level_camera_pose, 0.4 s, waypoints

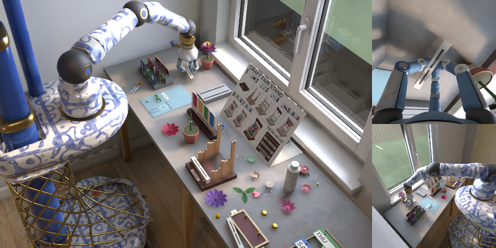R 18 1293 1744, 4 99 15, 93 -9 35, 8, tips 0 -17 147, 5 9 143, -6 8 143. Base. Camera 1320, 0 69 73, 100 0 0
R504823686504599515593491535008t500500500i500500500m500500500 B500500500

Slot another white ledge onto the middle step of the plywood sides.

R500809673507598519599491510005t500524486i483485485m514483488
